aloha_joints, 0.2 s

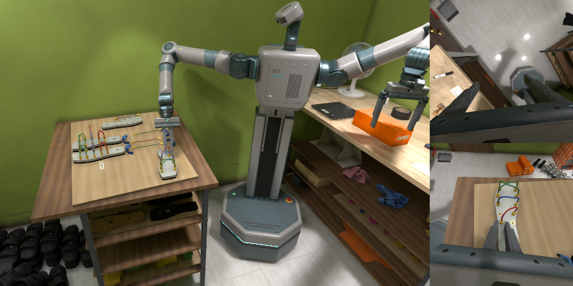R joints 82 115 -118 125 77 -25 -8, 339 -558 64, 54 18 -82, 29 -96 -1, 18. L joints -21 128 28 117 122 -76 39, 472 380 371, 0 0 -100, 0 -100 0, 128. Torso joints 735. Base. Camera 1527 -204 833, -86 -8 -51, -12 99 4
[-0.373, 2.226, 0.485, 2.046, 2.130, -1.327, 0.688, 1.00, 1.436, 2.011, -2.059, 2.173, 1.348, -0.438, -0.136, 0.14, 0.735, 0.000, 0.000, 0.000]

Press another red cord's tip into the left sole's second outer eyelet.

[-0.375, 2.227, 0.485, 2.046, 2.130, -1.326, 0.688, 1.00, 1.393, 2.065, -1.946, 2.156, 1.598, -0.541, -0.293, 0.14, 0.735, 0.000, 0.000, 0.000]
